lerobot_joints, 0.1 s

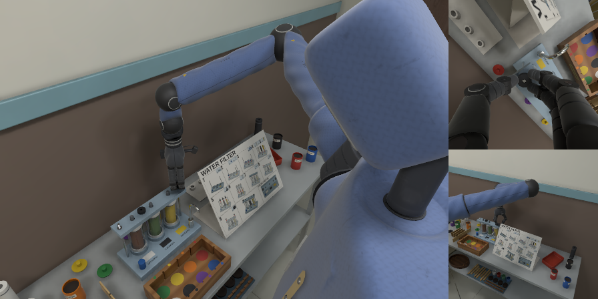R joints 113 59 -124 117 -73 4 21, 650 -403 1066, 0 1 -100, -56 83 1, 17, tips 0 -21 176, 15 18 178, -15 19 178. Torso joints 842. Base. Camera 148 288 1822, 33 -74 -58, -91 -42 2
{"j1.pos": 113.0, "j2.pos": 58.9, "j3.pos": -123.7, "j4.pos": 116.9, "j5.pos": -72.5, "j6.pos": 4.2, "j7.pos": 21.0, "grip.pos": 11, "thumb_x.pos": 0.0, "thumb_y.pos": -20.9, "thumb_z.pos": 175.7, "index_x.pos": 15.2, "index_y.pos": 18.1, "index_z.pos": 178.0, "middle_x.pos": -15.2, "middle_y.pos": 19.1, "middle_z.pos": 177.8, "t1.pos": 842.1, "forward.pos": 0.0, "left.pos": 0.0, "turn_left.pos": 0.0}

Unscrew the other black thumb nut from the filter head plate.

{"j1.pos": 114.1, "j2.pos": 58.6, "j3.pos": -125.2, "j4.pos": 117.0, "j5.pos": -71.6, "j6.pos": 4.2, "j7.pos": -2.3, "grip.pos": 1, "thumb_x.pos": 0.0, "thumb_y.pos": -11.1, "thumb_z.pos": 172.1, "index_x.pos": 15.2, "index_y.pos": 11.1, "index_z.pos": 175.2, "middle_x.pos": -15.2, "middle_y.pos": 12.1, "middle_z.pos": 175.0, "t1.pos": 841.6, "forward.pos": 0.0, "left.pos": 0.0, "turn_left.pos": 0.0}
